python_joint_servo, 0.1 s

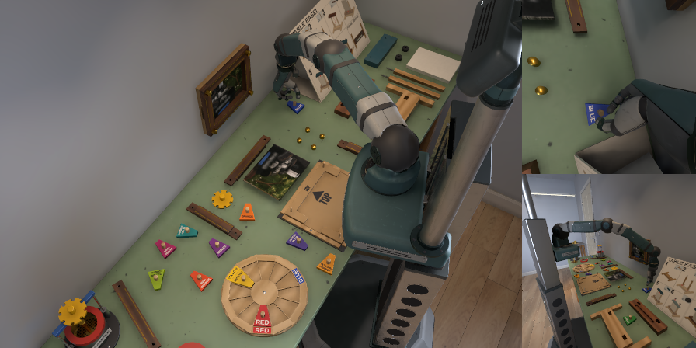R joints 52 80 47 53 -68, 425 -502 52, -58 -17 -80, 77 22 -60, 0, tips 21 35 123, 18 58 108, 6 44 74. Torso joints 765. Base. Camera 128 846 1424, 19 -57 -80, -96 -27 -3
arm.servo_j([0.901, 1.397, 0.817, 0.928, -1.185])
arm.gripper.move(0.000)
arm.move_thumb(0.021, 0.035, 0.123)
arm.move_index(0.018, 0.058, 0.108)
arm.move_middle(0.006, 0.044, 0.074)
torso.move(0.765)
base.move(0.000, 0.000, 0.000)

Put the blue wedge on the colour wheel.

arm.servo_j([0.901, 1.407, 0.821, 0.914, -1.186])
arm.move_index(0.018, 0.057, 0.108)
